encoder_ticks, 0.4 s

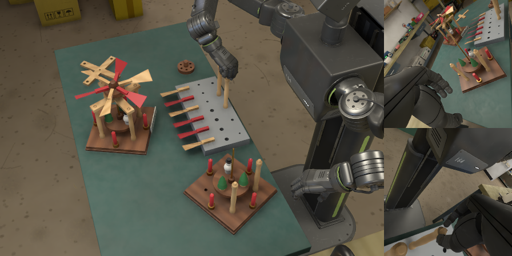R joints 95 72 -88 134 129 -78 -67, 286 -178 181, 0 0 -100, -60 80 0, 6, tips 13 26 105, 13 54 105, 5 36 62, -8 34 56, -18 33 50. L joints 63 124 -50 129 134 -63 -38, 295 371 265, 0 0 -100, -71 70 0, 36, tips 12 -15 104, 18 -63 105, 3 -64 105, -10 -64 102, -23 -66 92. Torso joints 665. Base. Camera 764 866 1233, -21 -62 -75, -94 33 -1
3126,2864,1046,3571,3520,1161,1285,6,13,26,105,13,54,105,5,36,62,-8,34,56,-18,33,50,2770,3453,1481,3514,3573,1326,1615,36,12,-15,104,18,-63,105,3,-64,105,-10,-64,102,-23,-66,92,665,0,0,2048

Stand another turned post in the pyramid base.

3125,2863,1046,3571,3519,1163,1286,0,13,34,103,14,47,103,5,37,61,-8,34,55,-18,33,49,2769,3453,1481,3514,3573,1326,1615,36,12,-15,104,18,-63,105,3,-64,105,-10,-65,102,-23,-66,91,665,0,0,2048
